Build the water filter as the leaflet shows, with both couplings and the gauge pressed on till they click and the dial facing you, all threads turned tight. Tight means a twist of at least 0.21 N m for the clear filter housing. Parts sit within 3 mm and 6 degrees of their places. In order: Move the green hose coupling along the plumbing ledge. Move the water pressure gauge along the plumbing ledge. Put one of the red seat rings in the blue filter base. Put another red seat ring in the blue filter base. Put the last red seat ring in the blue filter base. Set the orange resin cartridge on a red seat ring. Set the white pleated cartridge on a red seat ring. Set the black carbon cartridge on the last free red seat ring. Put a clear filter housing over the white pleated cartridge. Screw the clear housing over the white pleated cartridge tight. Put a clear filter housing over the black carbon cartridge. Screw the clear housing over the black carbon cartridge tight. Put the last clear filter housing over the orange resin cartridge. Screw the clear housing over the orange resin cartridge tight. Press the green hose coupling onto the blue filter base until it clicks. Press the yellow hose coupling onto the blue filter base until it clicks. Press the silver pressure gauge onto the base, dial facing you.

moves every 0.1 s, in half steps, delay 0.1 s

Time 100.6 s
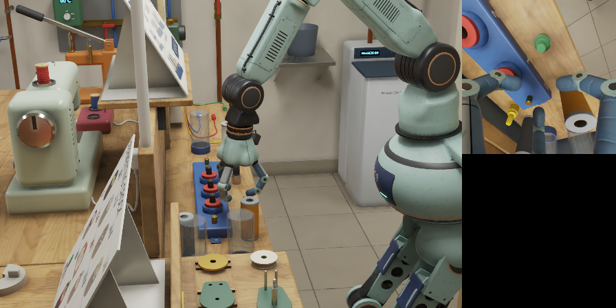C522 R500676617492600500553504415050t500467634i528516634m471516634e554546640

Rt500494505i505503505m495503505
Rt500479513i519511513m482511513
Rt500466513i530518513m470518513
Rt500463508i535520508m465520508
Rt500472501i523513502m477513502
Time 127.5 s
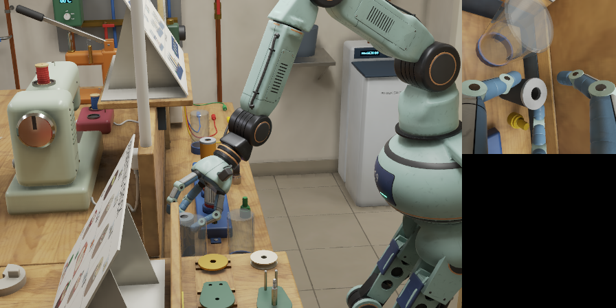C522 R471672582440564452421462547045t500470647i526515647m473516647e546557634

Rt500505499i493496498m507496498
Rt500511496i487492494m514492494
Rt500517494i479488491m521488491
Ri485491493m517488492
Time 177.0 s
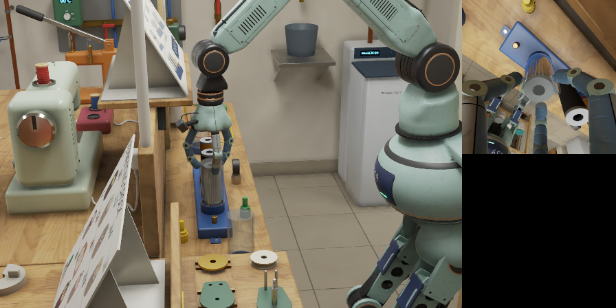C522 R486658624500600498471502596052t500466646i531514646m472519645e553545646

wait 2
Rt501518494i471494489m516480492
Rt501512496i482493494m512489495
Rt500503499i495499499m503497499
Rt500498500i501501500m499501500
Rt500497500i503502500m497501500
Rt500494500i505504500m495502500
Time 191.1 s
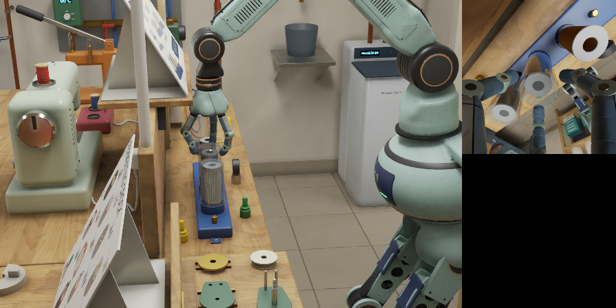C522 R485656645500600500593500536067t500458647i536520647m464520646e554542655

R500494500500486500500
R500490500500466500500m500500501
R500492500500436500500
R500496500500408500500
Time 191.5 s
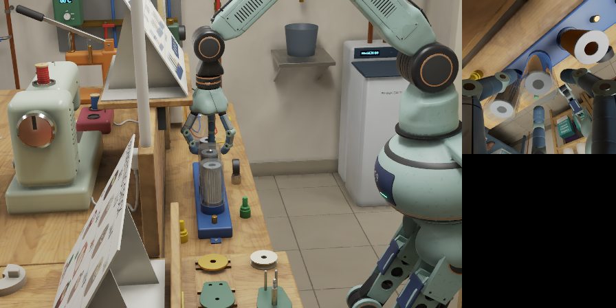C522 R485654645500600500585500553067t500458647i536520647m464521646e555541655

R500500500500398500500
R500500500500394500500
R500500500500396500500
R500500500500394500500
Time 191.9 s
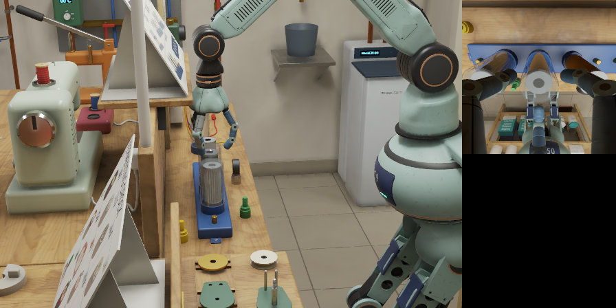C522 R485654645500600499524501597067t500458647i536520647m464521647e555541655

R500500500502394499500
R500500500503394501500
R500500500500394500500
R500500500500394500500
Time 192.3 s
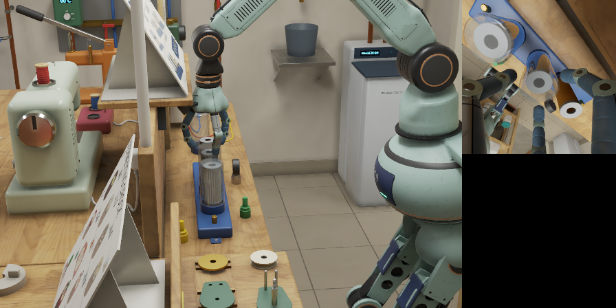C522 R485654645500600500448500585067t500458647i536520647m464521647e555541655

R500500500500394500500
R500500500500394500500
R500500500500394500500
R500500500500396500500
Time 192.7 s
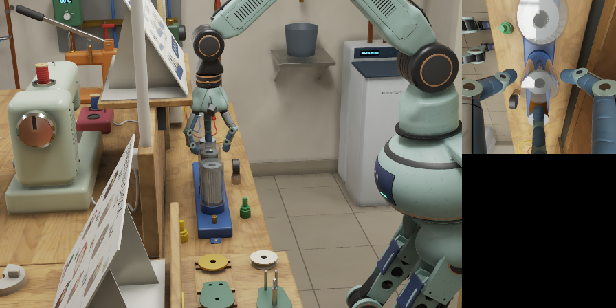C522 R485654645500600499403500523067t500458647i536520647m464521647e555541655

R500500500502394499500
R500500500503394501500
R500500500501394502500
R500500500500394500500
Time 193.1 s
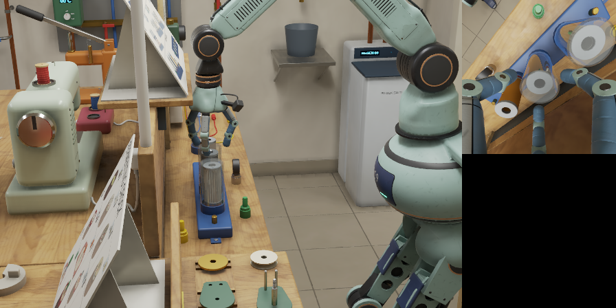C522 R485654645500600500415500447067t500458647i536520647m464521647e555541655

R500500500502394499500
R500500500502396499500
R500500500500394500500
R500500500500394500500
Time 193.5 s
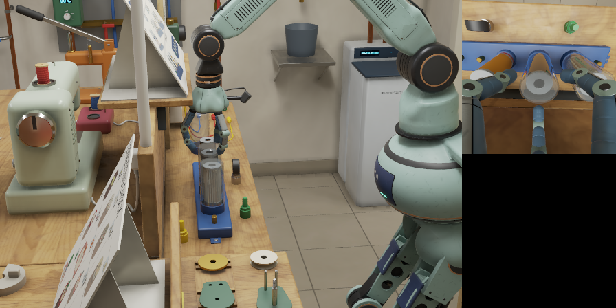C522 R485654645500600500488500401067t500458647i536520647m464521647e555541655

R500500500501394502500
R500500500501396502500
R500500500502394499500
R500500500502396499500
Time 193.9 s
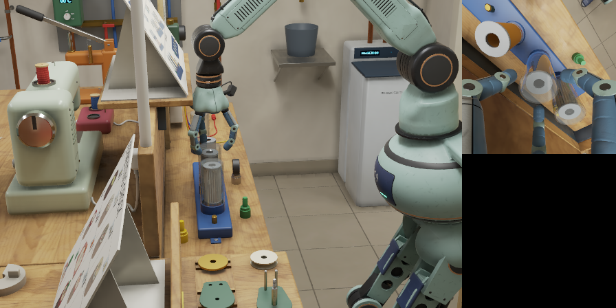C522 R485654645500600500563500423067t500458647i536520647m464521647e555541655

R500500500500396500500
R500502500500400500500
R500506500500424500500
R500510500500450500500
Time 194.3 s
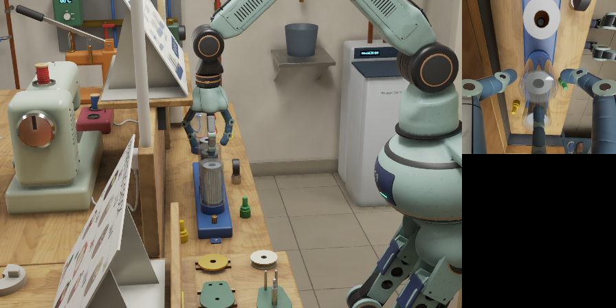C522 R485654645500600500597500477067t500458647i536520647m464521647e554542655

R500508500500476500500
hold
hold
Rt500506500i495497500m506497500
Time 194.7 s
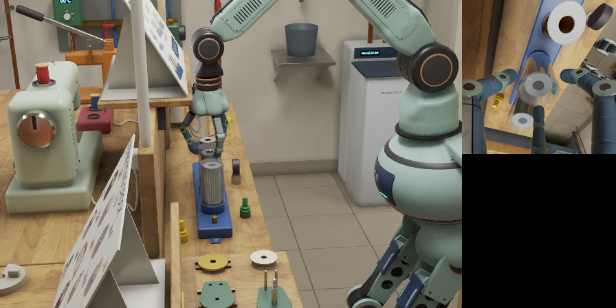C522 R485656645500600500600500492067t500458647i536520647m464521647e554542655

Rt500502500i498499500m503499500
Rt500508498i489494497m511494497
Rt500505500i496498500m505497500
Ri496498500m501499500
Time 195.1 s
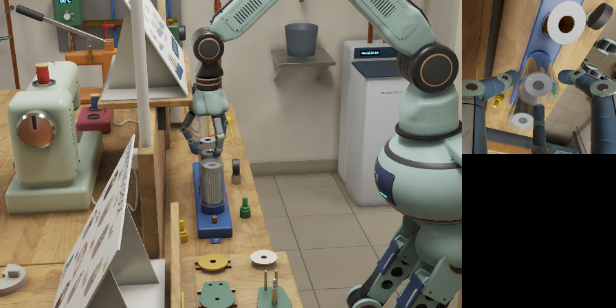C522 R485656645500600500600500492056t500464646i531518646m469518647e554542655

Rt500504499i494497499m507496498
Rt500512496i484491494m517490493
Rt500519493i476486489m526485488
R500500500500508500500
R500500500500546500500m524487490
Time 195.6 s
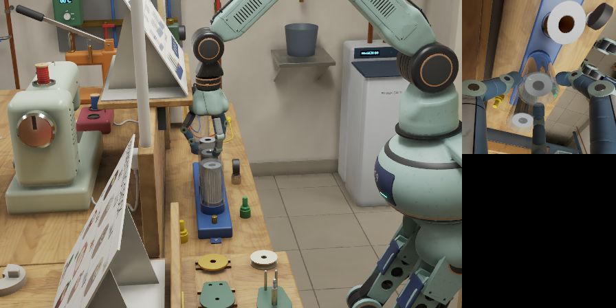C522 R485656645500600500600500491052t500465646i529517646m471517646e554542655

R500500500500588500500
R500500500500606500500m523486490
R501500502500612500500
R501500502498612501500
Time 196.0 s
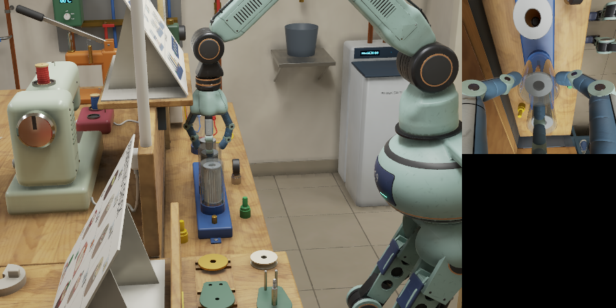C522 R485656645500600500575500434052t500465646i530516646m471517646e554542655

R501500502498612501500
R501500502499610498500
R501500502499610498500
R501500502500612500500
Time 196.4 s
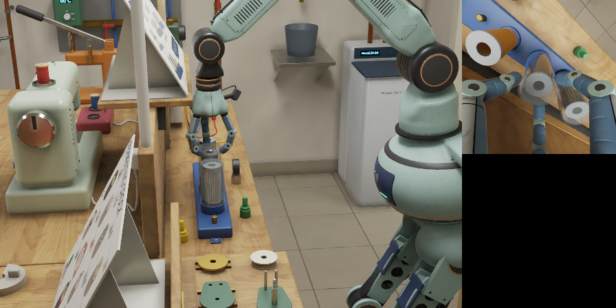C522 R485656645500600500502500400052t500465646i529517646m471517646e554542655

R501500502500614500500
R501500502498610501500
R501500502498610501500
R503500501499610498500
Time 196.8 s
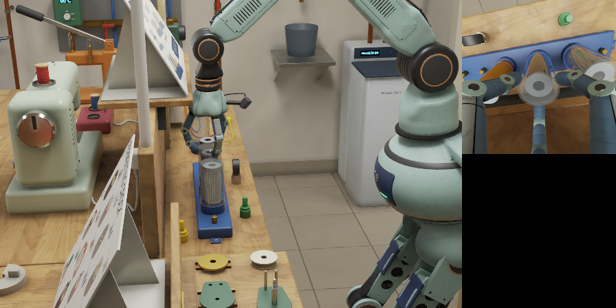C522 R485656645500600500420500440052t500466646i529517646m471518646e554542655

R503500501499612498500
R503500501498610501500
R503500501498612501500i476488490m523484490
R503500501500610500500
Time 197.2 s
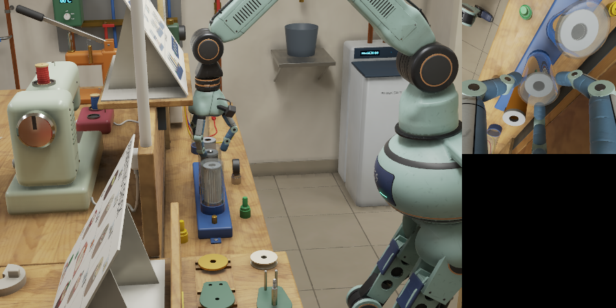C522 R485656645500600500400500508052t500466646i530517646m471518646e554542655

R502500499500612500500
R502500499498612501500
R503500501498612501500
R502500499499610498500
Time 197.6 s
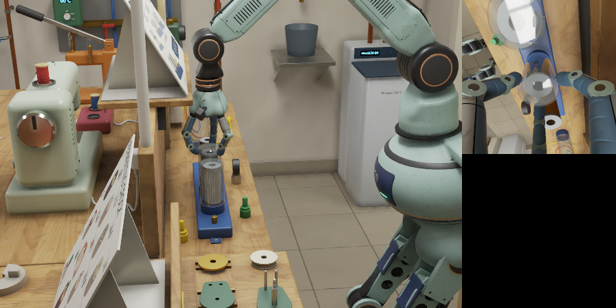C522 R485656645500600500447500585052t500466646i530517646m471517646e554542655

R502500499499612498500
R500500500498612501500
R502500499498612501500
R502500499500612500500
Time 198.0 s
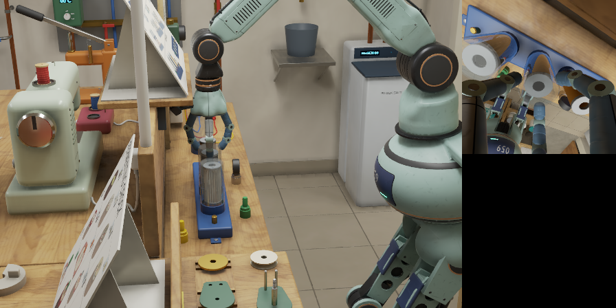C522 R485656645500600499528501596052t500465646i530517646m471517646e554542655

R500500500500610500500
R500500500500612500500
R500500500500604500500
R500500500500566500500
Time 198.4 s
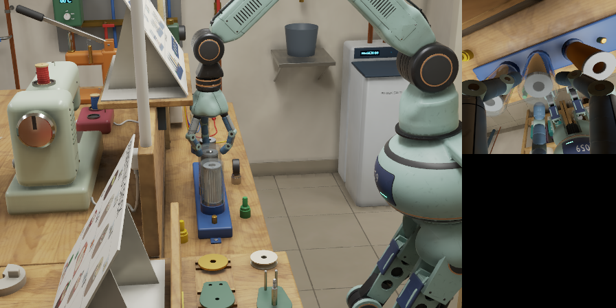C522 R485656645500600500585500553052t500465646i529517646m471517646e554542655

hold
hold
hold
Rt500509498i487494496m512492496
Rt500501500i500499500m501500500
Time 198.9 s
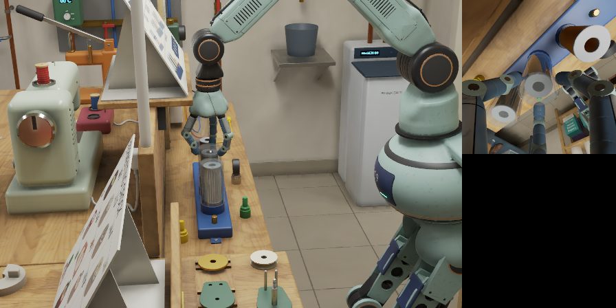C522 R485656645500600500593500537055t500464646i531517646m470518646e554542655

Rt500498500i502501500m498501500
Rt500496500i503502500m497502500
Rt500496500i503502500m497502500
hold
Rt500499500i503502500m497502500
Rt500499500
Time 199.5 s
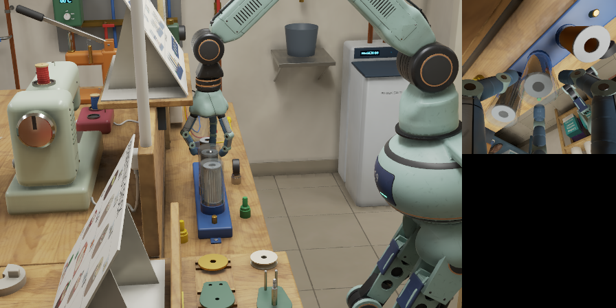C522 R485656645500600500593500537063t500460646i534519646m467520646e554542655

R500496500500492500500m498501500
R500490500500478500500
R500490500500452500500m499500500
R500496500500422500500i501501501
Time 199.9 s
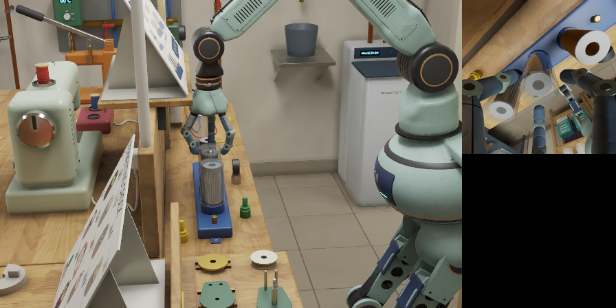C522 R485655645500600500585500553065t500459646i535520646m465521646e554542655

R500500500500400500500
R500500500500396500500
R500500500500396500500
R500500500500394500500t500499501
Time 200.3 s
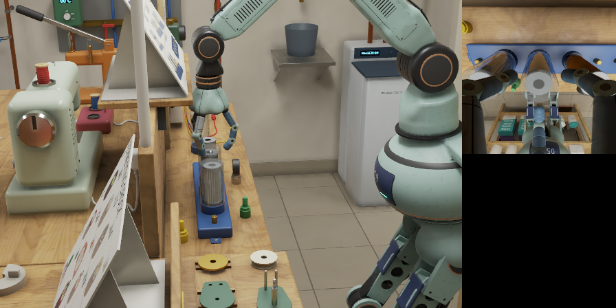C522 R485655645500600500524500597066t500459646i536521647m465520646e554542655

R500500500500396500500
R500500500500394500500
R500500500500394500500
R500500500500394500500
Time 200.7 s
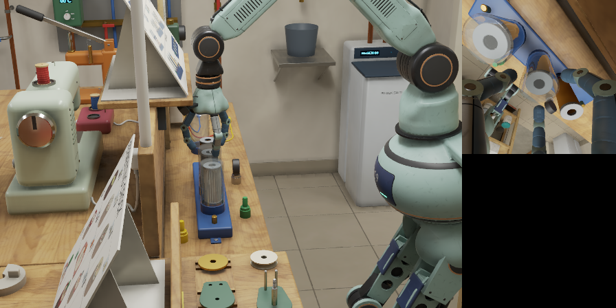C522 R485655645500600499439501580067t500458647i536521647m465520646e554542655

R500500500502396499500
R500500500502396499500
R500500500500396500500
R500500500500394500500
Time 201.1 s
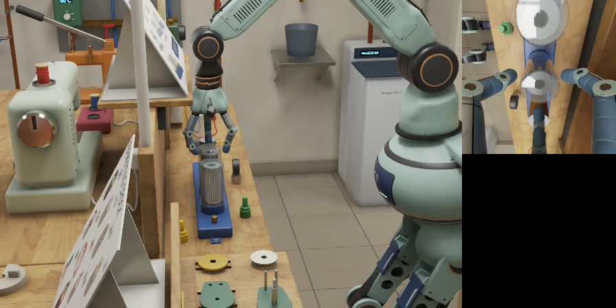C522 R485655645501600500401501513067t500458647i536521647m465520646e554542655

R500500500500396500500
R500500500500396500500
R500500500500394500500
R500500500500394500500
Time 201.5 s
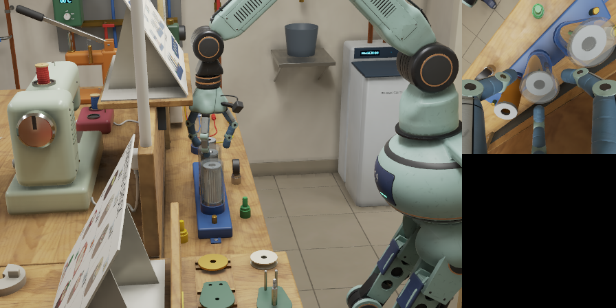C522 R485655645500600500421500439067t500458647i536521647m465520646e554542655

R500500500502394499500
R500500500503394501500
R500500500501394502500
R500500500500394500500
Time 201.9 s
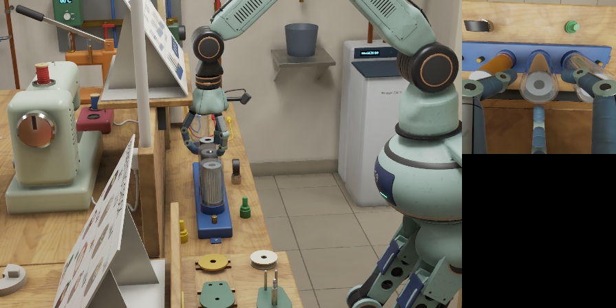C522 R485655645500600500479500402067t500458647i536521647m465520646e555542655

R500500500500396500500
R500500500500394500500
R500500500502396499500
R500500500502396499500
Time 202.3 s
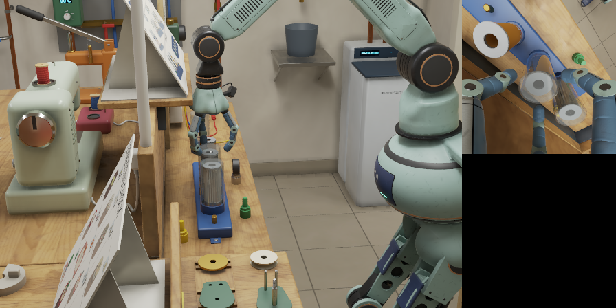C522 R485655645500600500554500416067t500458647i536521647m465520646e554542655

R500500500500394500500
R500500500500396500500
R500504500501410502500
R500510500501436502500
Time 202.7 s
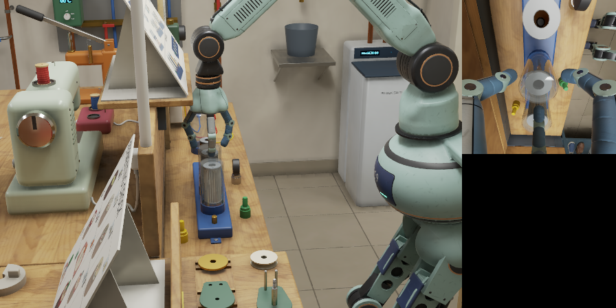C522 R485655645500600500598500481067t500458647i536521647m465520646e554542655

R500510500500464500500
hold
R500500500500498500500
hold
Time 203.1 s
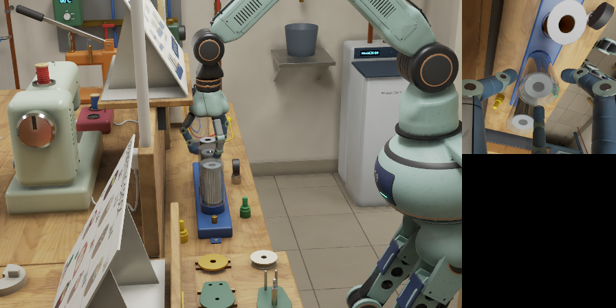C522 R485656645500600500600500491067t500458647i536521647m465520646e554542655

Rt500512500i490494500m509495501
Rt500506499i493496499m506497500
Rt500504499i497498499m503498500
Rt500504499i497498499m503498499
Rt500513497i487492496m513492496
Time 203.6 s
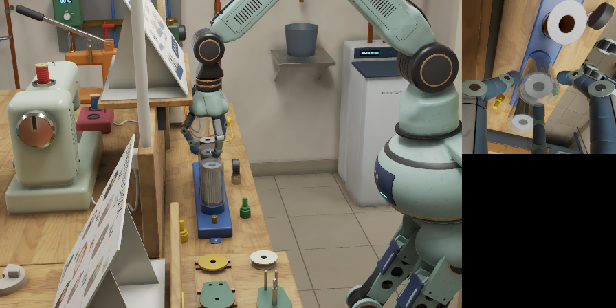C522 R485656645500600500600500491055t500464647i530518646m469518646e554542655

Rt500520494i478487492m522487492
Rt500523492i475485489m526485489
hold
R500500500500524500500
R500500500500568500500m524485489
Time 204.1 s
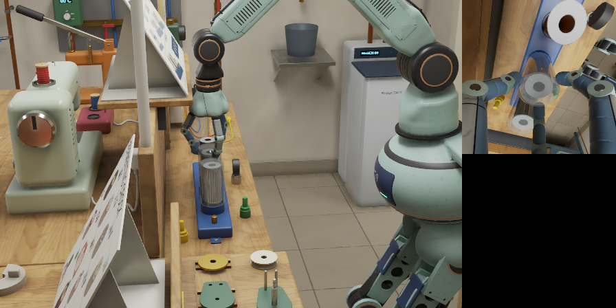C522 R485657645500600500599500484052t500466647i530517646m471518646e554542655

R501500502500600500500i475486489
R501500502500610500500
R501500502498612501500
R501500502498610501500
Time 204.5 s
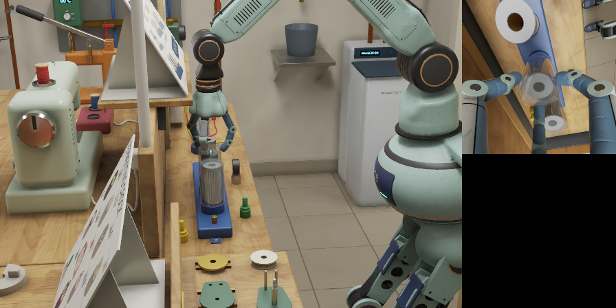C522 R485657645500600500550500413052t500466646i530517646m471517646e554542655

R501500502500610500500
R500500500499612498500
R500500500500610500500
R501500502500610500500
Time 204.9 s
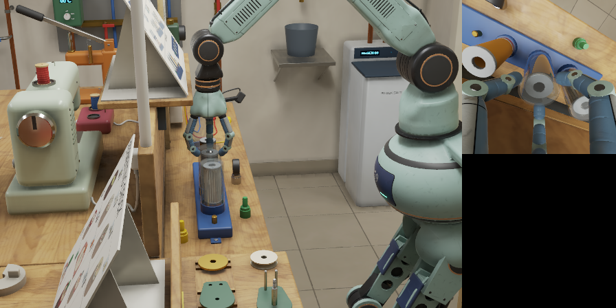C522 R485657645500600500480501402052t500466646i530517646m471518646e553543655

R503500501498612501500
R501500502498610501500
R500500500500610500500
R502500499500610500500
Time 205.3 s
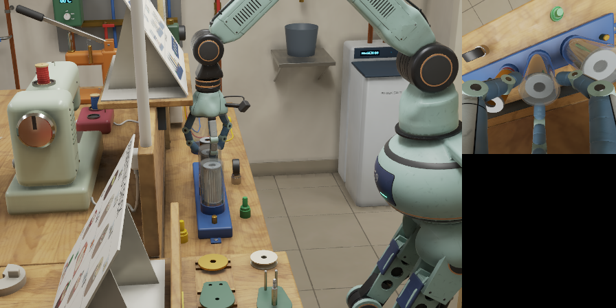C522 R485657645501600500409501458052t500466646i530517646m471518646e553543655

R500500500498612501500
R500500500498612501500
R500500500500612500500
R500500500500612500500m523483489
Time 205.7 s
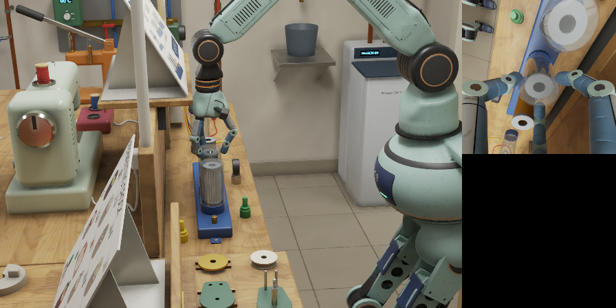C522 R485657645501600500404501529052t500466646i530517646m471518646e553543655

R500500500500612500500
R501500502498612501500
R500500500498612501500
R502500499500610500500
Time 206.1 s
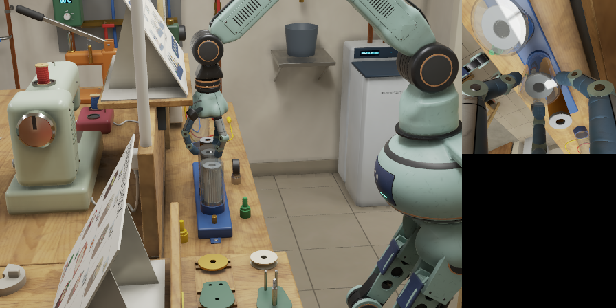C522 R485657645500600499457501590052t500466646i530517646m471518646e553543655

R500500500500612500500
R500500500500610500500
R501500502500610500500
R500500500500610500500
